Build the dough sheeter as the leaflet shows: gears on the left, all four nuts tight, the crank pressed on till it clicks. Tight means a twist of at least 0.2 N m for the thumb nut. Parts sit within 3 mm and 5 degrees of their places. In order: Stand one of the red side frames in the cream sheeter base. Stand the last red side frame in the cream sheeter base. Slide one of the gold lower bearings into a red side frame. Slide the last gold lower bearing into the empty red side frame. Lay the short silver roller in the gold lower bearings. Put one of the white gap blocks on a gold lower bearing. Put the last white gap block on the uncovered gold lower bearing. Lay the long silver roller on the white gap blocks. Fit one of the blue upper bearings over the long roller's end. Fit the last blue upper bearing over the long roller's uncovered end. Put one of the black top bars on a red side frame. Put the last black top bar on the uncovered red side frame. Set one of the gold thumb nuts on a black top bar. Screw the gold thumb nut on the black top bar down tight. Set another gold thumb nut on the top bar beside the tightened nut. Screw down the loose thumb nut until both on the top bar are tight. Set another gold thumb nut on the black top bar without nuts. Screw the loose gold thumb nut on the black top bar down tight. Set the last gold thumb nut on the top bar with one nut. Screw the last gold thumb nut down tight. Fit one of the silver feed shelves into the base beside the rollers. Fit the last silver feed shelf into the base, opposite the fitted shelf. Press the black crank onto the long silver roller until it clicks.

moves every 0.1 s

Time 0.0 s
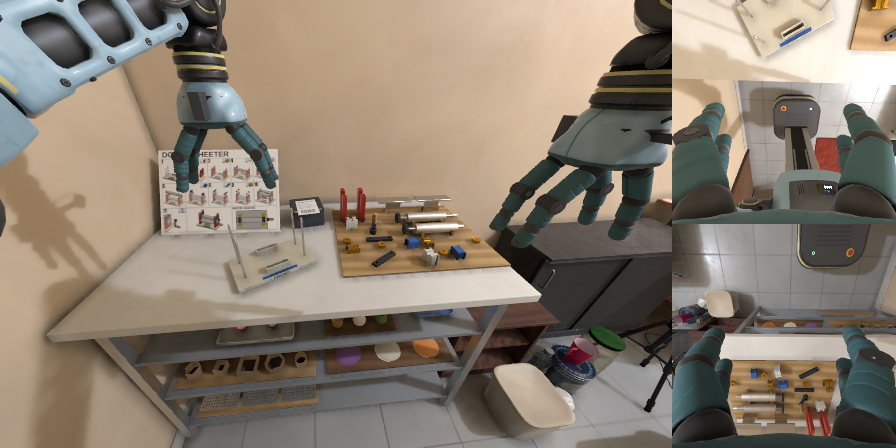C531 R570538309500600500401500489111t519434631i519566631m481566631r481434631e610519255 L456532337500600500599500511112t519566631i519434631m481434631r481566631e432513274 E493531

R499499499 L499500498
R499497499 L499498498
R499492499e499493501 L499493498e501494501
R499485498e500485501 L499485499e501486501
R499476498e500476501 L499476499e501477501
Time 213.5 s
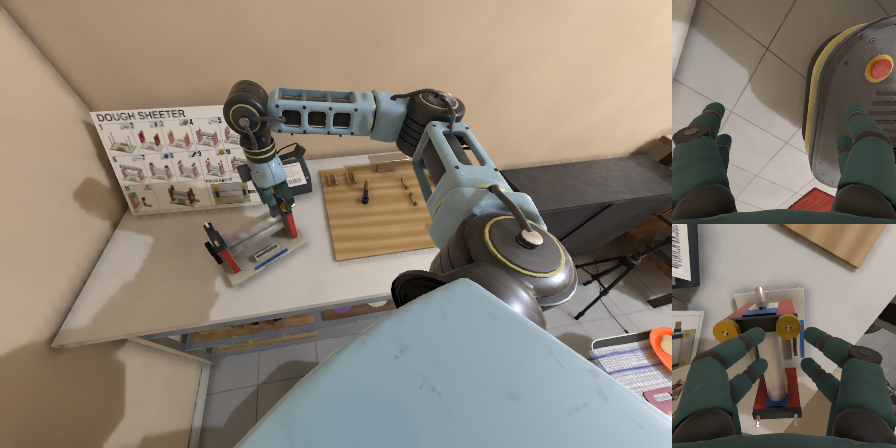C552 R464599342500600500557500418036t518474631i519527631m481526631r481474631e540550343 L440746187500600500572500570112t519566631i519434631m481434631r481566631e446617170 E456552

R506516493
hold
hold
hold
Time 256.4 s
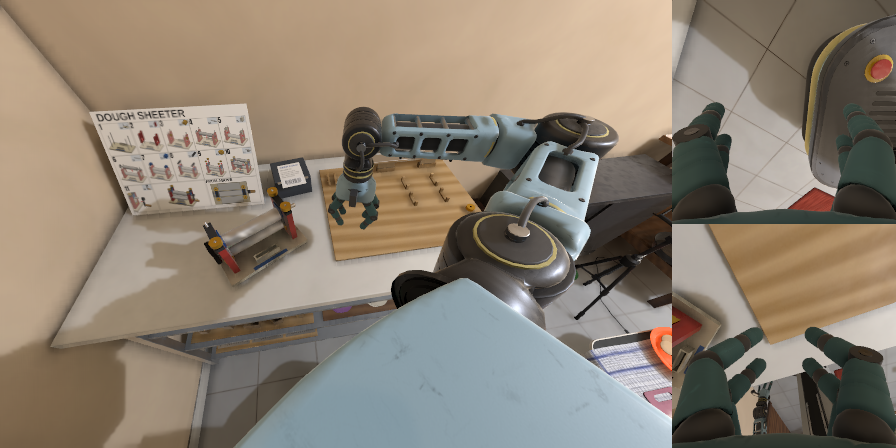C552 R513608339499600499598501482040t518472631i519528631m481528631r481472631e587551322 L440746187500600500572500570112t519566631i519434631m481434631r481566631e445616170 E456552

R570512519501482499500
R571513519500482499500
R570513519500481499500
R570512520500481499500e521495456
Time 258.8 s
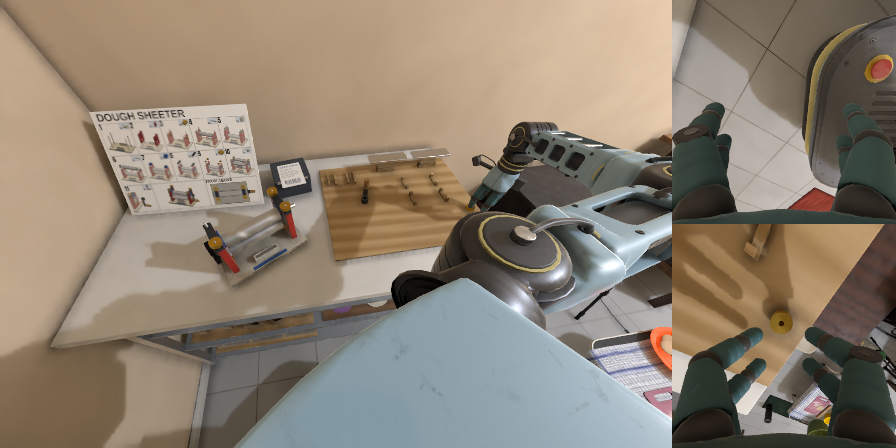C552 R612626368500600500577500563040t518472631i519528631m481528631r481472631e603551295 L439746187500600500572500570112t519566631i519434631m481434631r481566631e445616170 E456552

R497508499
R496516499
R496520499
R497518499t500505500i500495500m500495500r500504500
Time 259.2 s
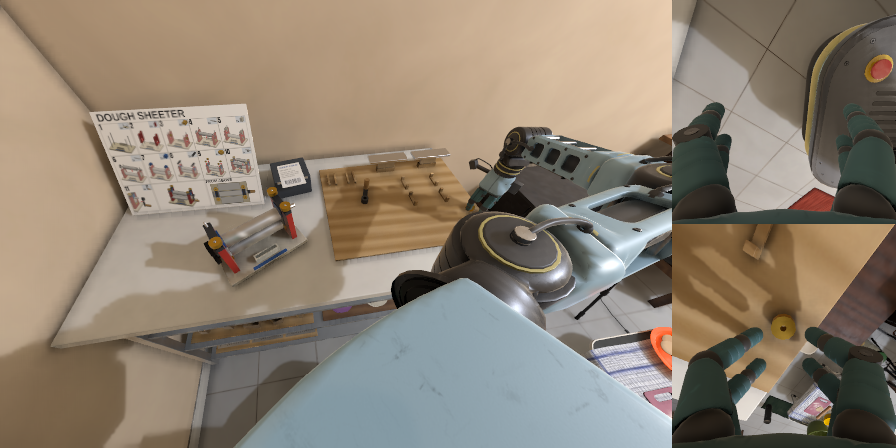C552 R612629368500600500577500564040t518472631i519528631m481528631r481472631e603552296 L440746187500600500572500570112t519566631i519434631m481434631r481566631e445616170 E456552

R499512499500501500500t500506498i500491498m500491498r500509498
Rt500505500i500496500m500496500r500504500
Rt500504500i500496500m500496500r500504500
Rt500503501i500497501m500497501r500503501
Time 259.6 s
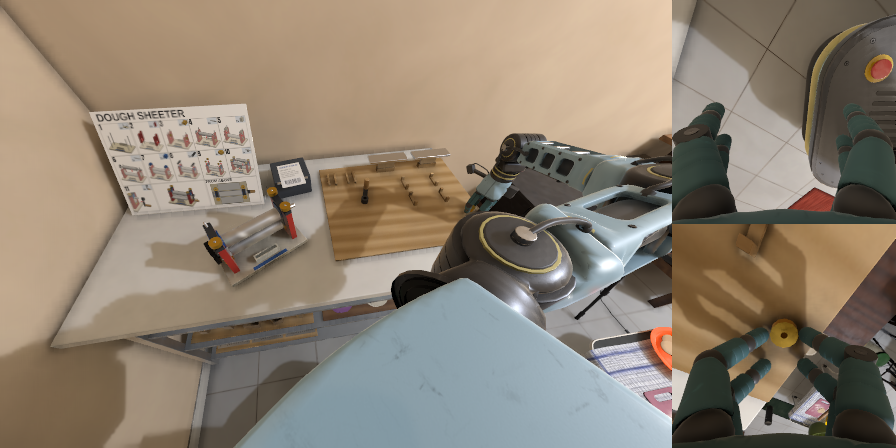C552 R611633368500600500578500563028t518478631i519522630m481522631r481478630e603553296 L440746187500600500572500570112t519566631i519434631m481434631r481566631e445616170 E456552

Rt500504501m500496501
Rt500505500i500496500m500496500r500504500
Rt500506500i500495500m500495500r500505500
Rt500501499i500501500m500494500
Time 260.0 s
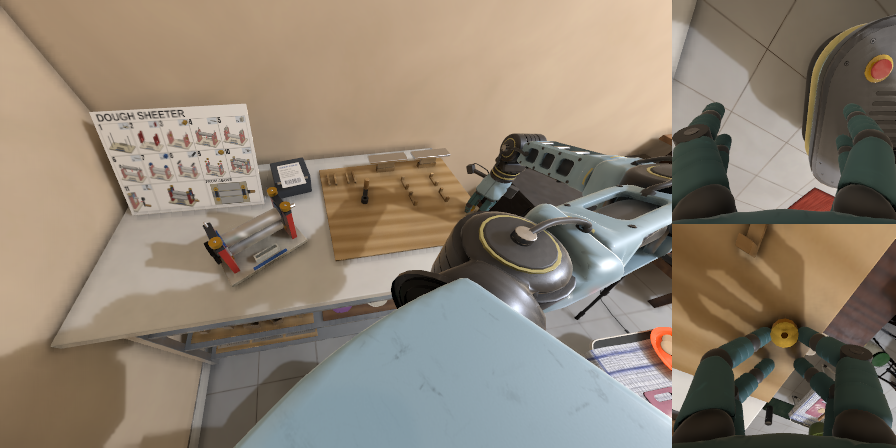C552 R611633368500600500578500563022t518482632i519520631m481518631r481482631e603553296 L440746187500600500572500570112t519566631i519434631m481434631r481566631e445616170 E456552

Rm500495500r500504500
Ri500500499m500495500r500504500
Rm500495500r500504500
Rm500495500r500504500
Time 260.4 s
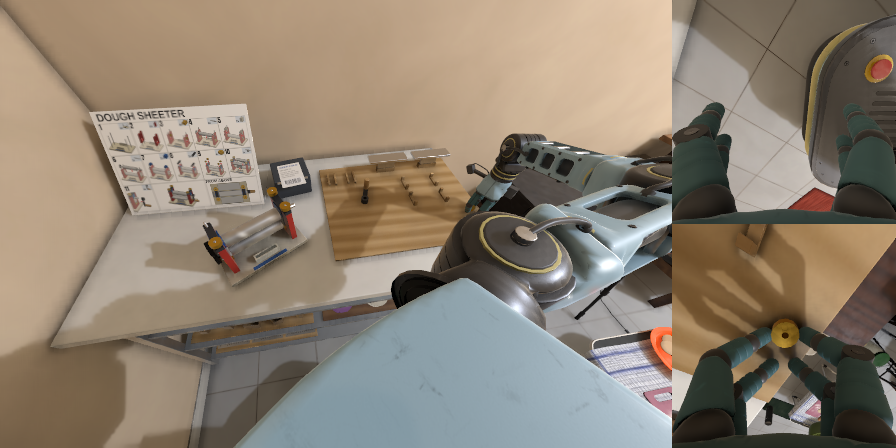C552 R611633368500600500578500563023t518482631i519521631m481512631r481487631e603553296 L440746187500600500572500570112t519566631i519434631m481434631r481566631e445616170 E456552

Rm500495500r500504500
Ri500501500m500495500r500504500
Rm500496500r500504500
Rr500504500
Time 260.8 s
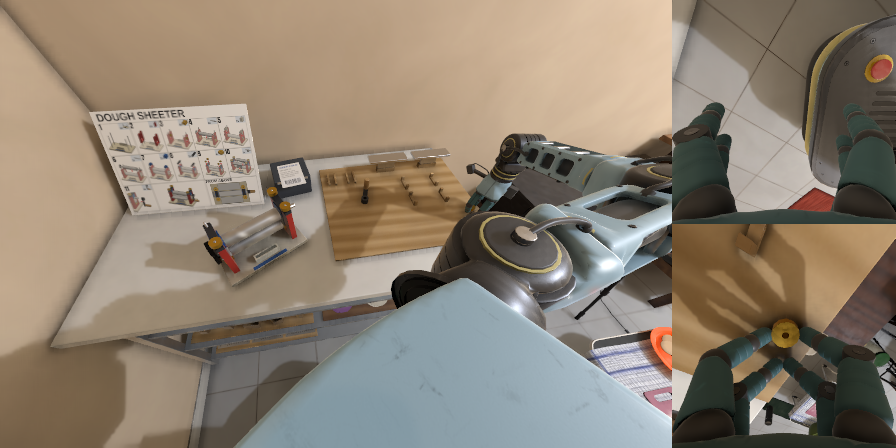C552 R611633368500600500578500563024t518482631i519522631m481506632r481492631e603553296 L440746187500600500572500570112t519566631i519434631m481434631r481566631e445616170 E456552

Ri500499500m500498499r500502500
Rt500510497i500484495m500484492r500514493
Rt500518492i500471487m500473482r500526483
Rt500523488i500465481m500467475r500533476
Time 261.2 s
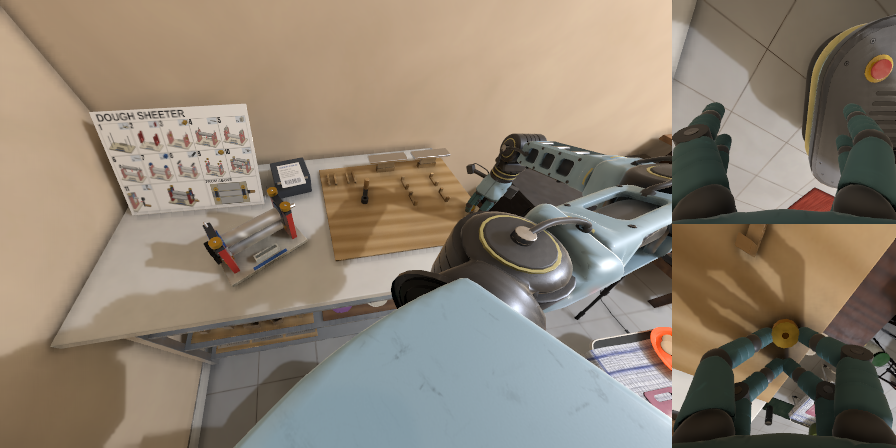C552 R611633368500600500578500563019t518484630i519519630m481504630r481494630e603553296 L439746187500600500572500570112t519566631i519434631m481434631r481566631e445616170 E456552

R498499499t500522489r500532477
R497499499
Rm500468476
hold
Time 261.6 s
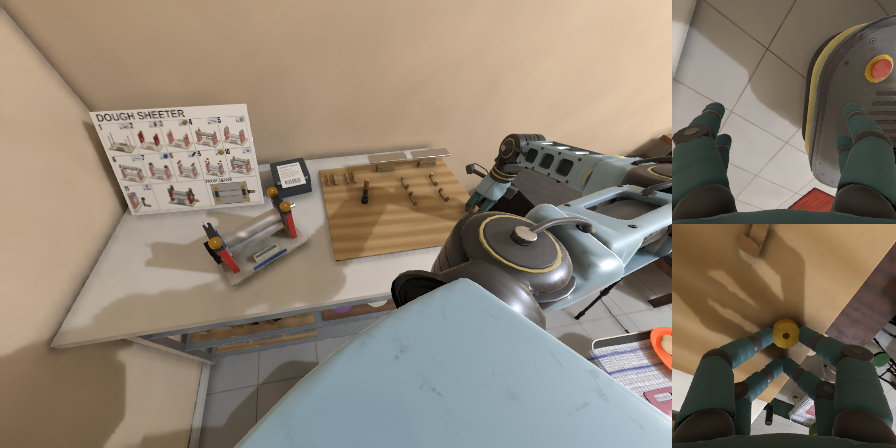C552 R611633368500600500578500563018t518485629i519519630m481503630r481494630e603552296 L439746187500600500572500570112t519566631i519434631m481434631r481566631e445616170 E456552

hold
hold
R495484499500498499500
R488469497500497500500e503494489
R470461494500493500500e504491486
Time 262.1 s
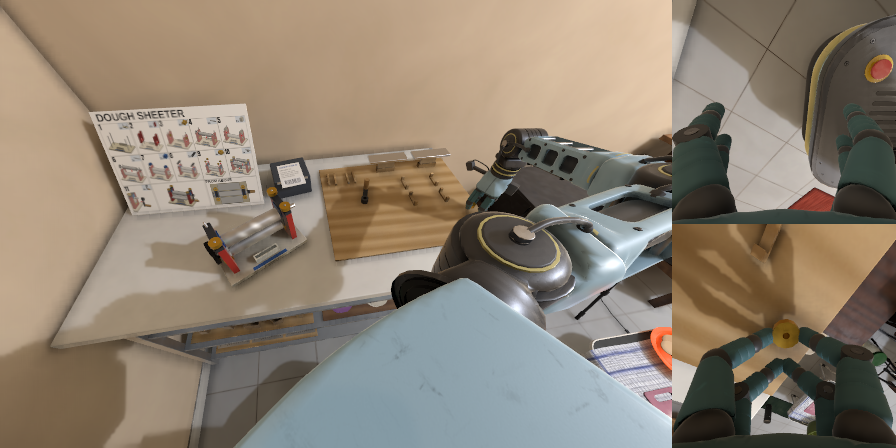C552 R610630367500600500577500564018t518485629i519519630m481503630r481494630e603551295 L439746186500600500572500570112t519566631i519434631m481434631r481566631e445616170 E456552

R453463491500490500500e504491485
R438470488500486500500e503492488
R430477487500484500500e502495492
R426481486500482500500
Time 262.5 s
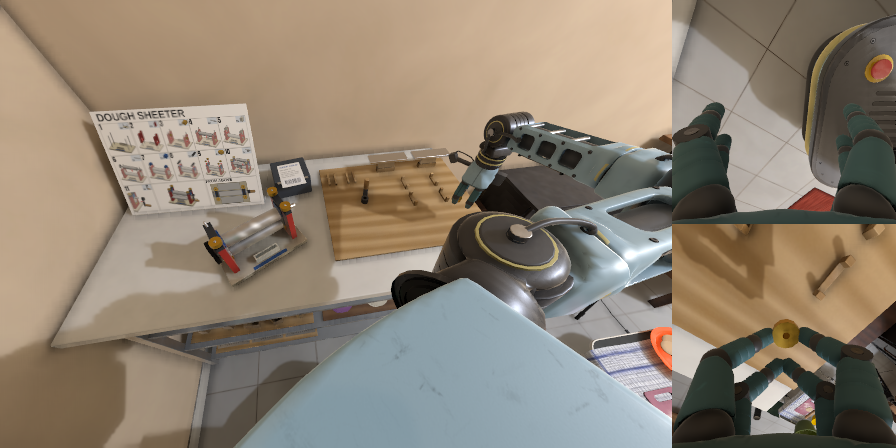C552 R591619364501600500566499575018t518485629i519519630m481503630r481494630e604549291 L440746187500600500572500570112t519566631i519434631m481434631r481566631e445616170 E456552

R425483486500482501500
R425484485499482501500
R424484485499482501500
R424484485499482501500e494502521
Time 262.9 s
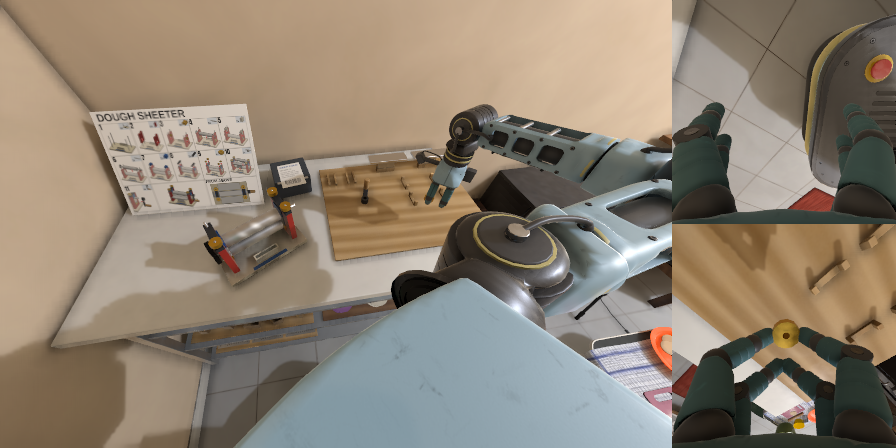C552 R568614360501600500551499586018t518485629i519519630m481503630r481494630e604547293 L440746187500600500572500570112t519566631i519434631m481434631r481566631e445617170 E456552

R424484485500482501500e490505528
R424484485500481501500e488507532
R424484485500481501500
R424484485499481501500
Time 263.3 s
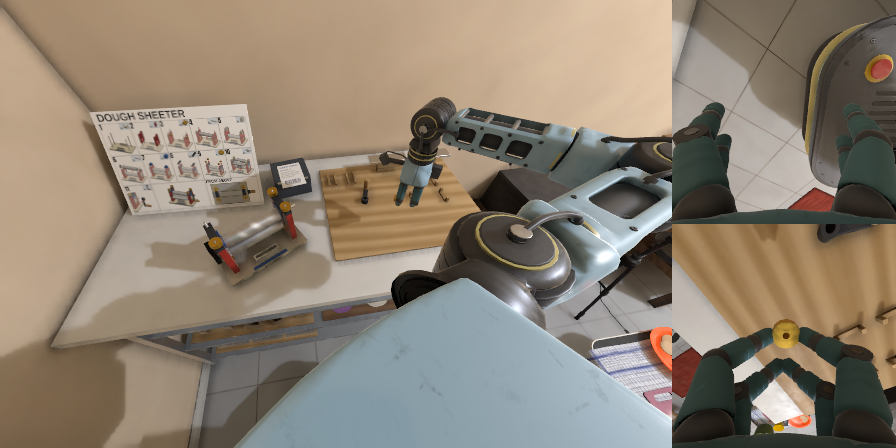C552 R545609356501600500532499595018t518485629i519519630m481503630r481494630e600549302 L440746187500600500572500570112t519566631i519434631m481434631r481566631e445617170 E456552

R424484485499482501500
R424484485499482501500
R424484484500482501500
R425484485500482501500
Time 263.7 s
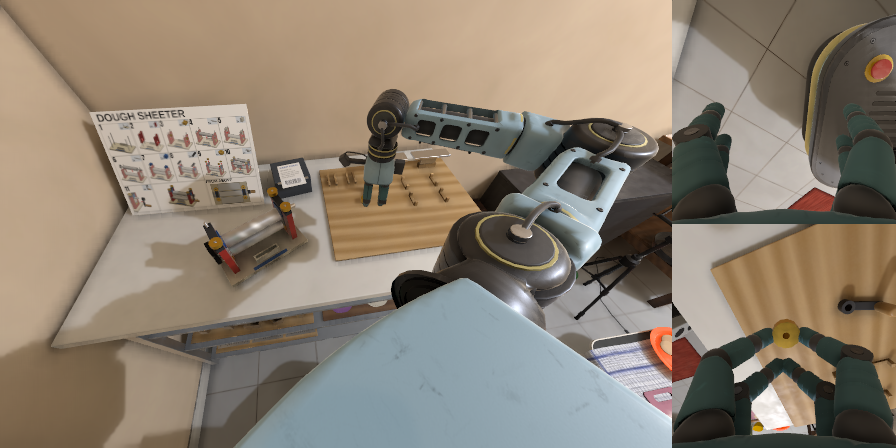C552 R521605352501600500513500599018t518485629i519519630m481503630r481494630e591550317 L440746187500600500572500570112t519566631i519434631m481434631r481566631e445617170 E456552

R425484484500482501500
R425484485500482501500t500520491
R425484484500482501500
R425484485500482501500
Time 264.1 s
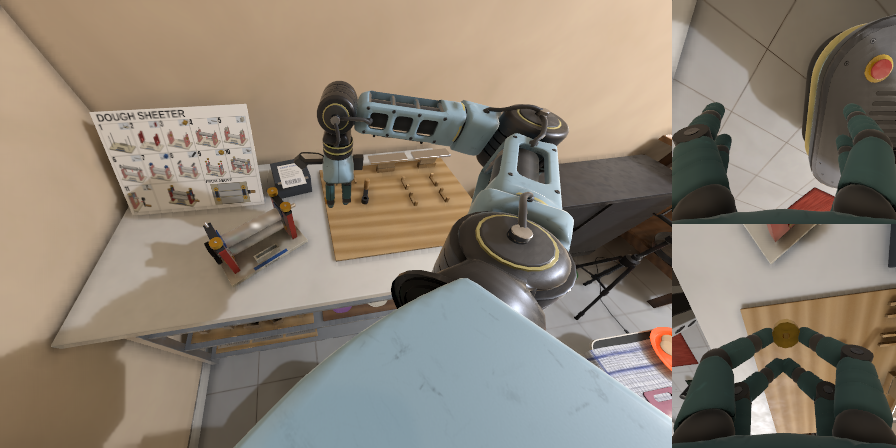C552 R498600347501600500494500600018t518485630i519519630m481503630r481494630e575552332 L440746187500600500572500570112t519566631i519434631m481434631r481566631e445617170 E456552

R425484484500482501500e431499532
R426484484500482501500e428497526
R426484484500481501500e427492517
R426483485500481501500e426494512
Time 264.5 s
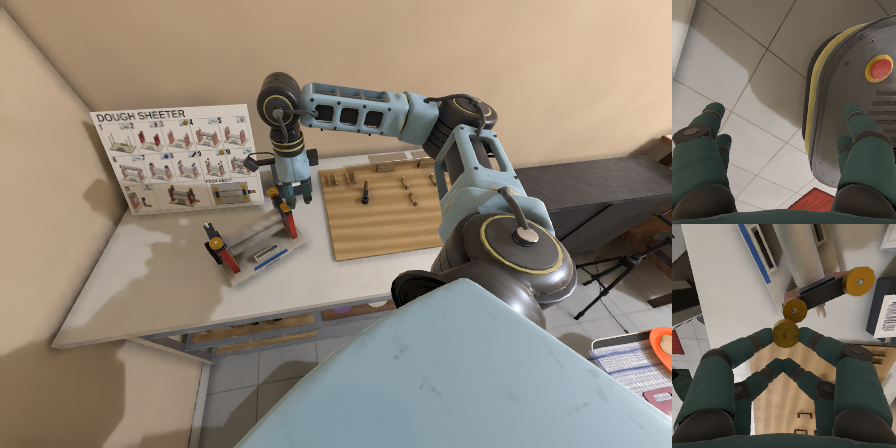C552 R475595343501600499474501597018t518485630i519519630m481503630r481494630e552552341 L440746186500600500572500570112t519566631i519434631m481434631r481566631e446617170 E456552

R426483485501482501500e426492505
R426483485501482501500
R426484485501482501500
R427485485501482501500
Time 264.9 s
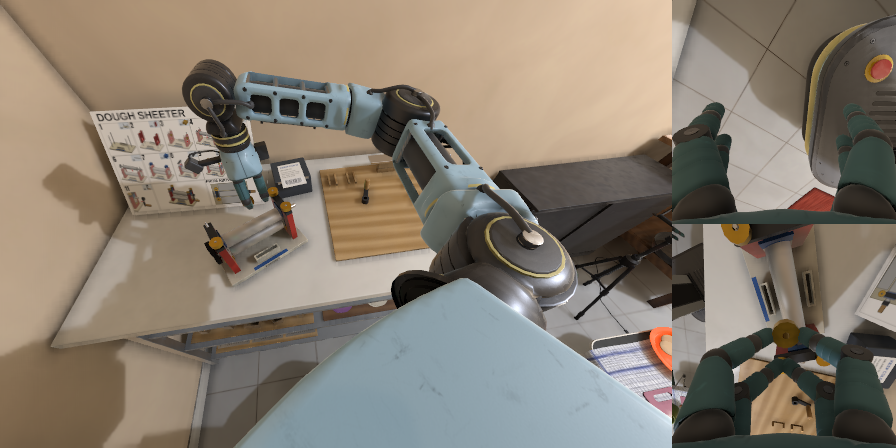C552 R451590339501600499456501590018t518485630i519519630m481503630r481494630e529549342 L440746186500600500572500570112t519566631i519434631m481434631r481566631e446617170 E456552

R430488486501483501500
R439499488501486501500
R451510490500490502500
R468520494500494502500
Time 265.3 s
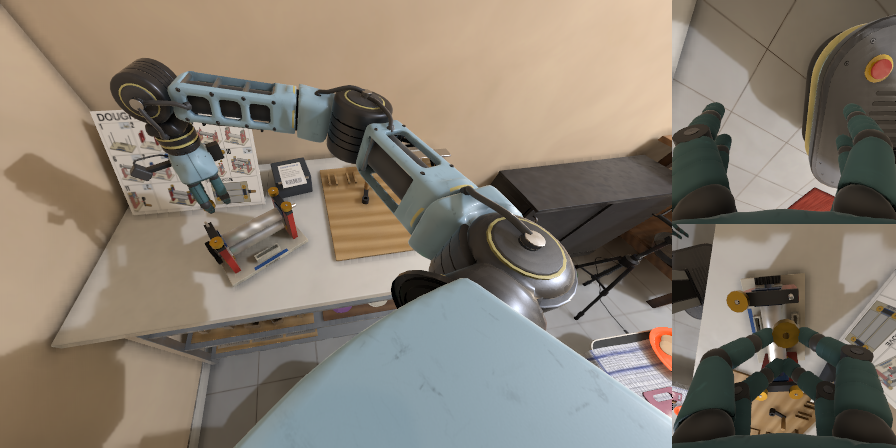C552 R433590335501600499443501582018t518485630i519519630m481503630r481494630e509547336 L440746187500600500572500570112t519566631i519434631m481434631r481566631e446617170 E456552

R483523497
R493518500
R498510500501499501500
hold
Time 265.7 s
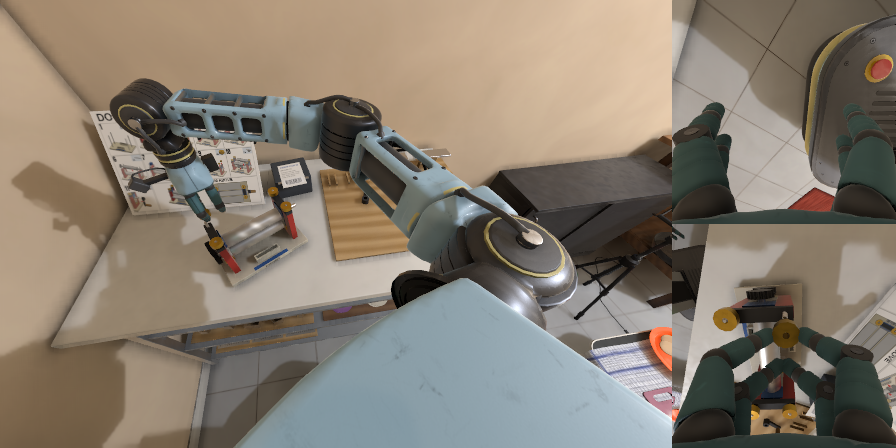C552 R429595334501600500442501581018t518485630i519519630m481503630r481494630e505550334 L440746186500600500572500570112t519566631i519434631m481434631r481566631e446616170 E456552

hold
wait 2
Ri500465480
R502499500
R503500500
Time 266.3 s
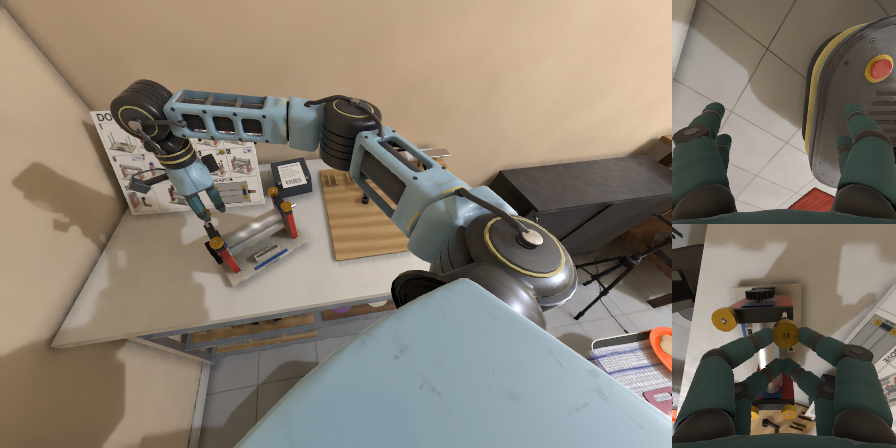C552 R429595335500600500441500581018t518485630i519519630m481503630r481494630e505550334 L440746187500600500572500570112t519566631i519434631m481434631r481566631e446617170 E456552

hold
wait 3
R501500499
R499501498
R498502497
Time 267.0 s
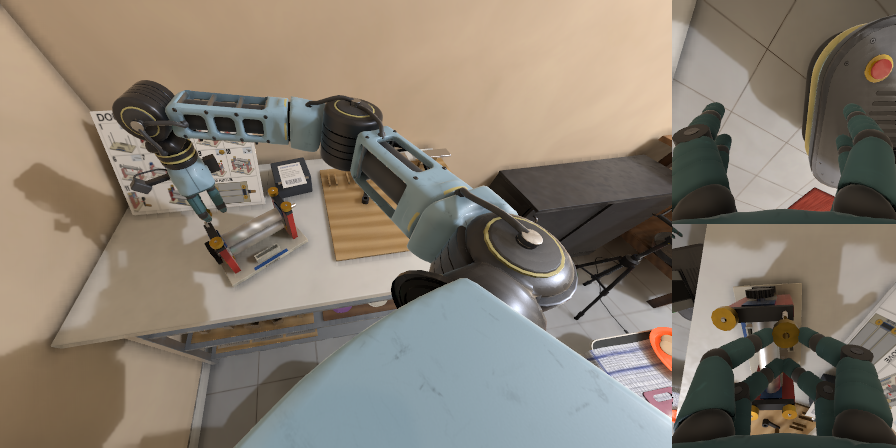C552 R430596335500600500441500581018t518485630i519519630m481503630r481494630e505550334 L440746187500600500572500570112t519566631i519434631m481434631r481566631e446617170 E456552

R497503496499501500500
R496504496
R497505496
R498505497
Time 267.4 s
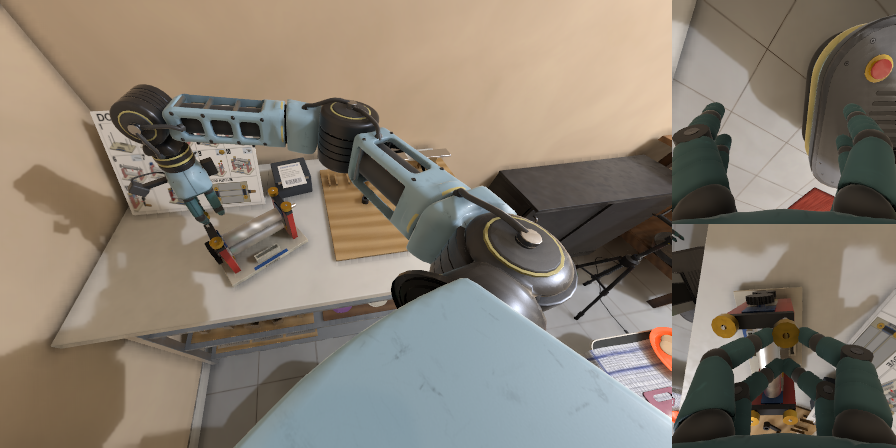C552 R428597334501600499442501582018t518485630i519519630m481503630r481494630e504550334 L440746187500600500572500570112t519566631i519434631m481434631r481566631e446617170 E456552

R500506498
R501506499
R501506499
R501506499
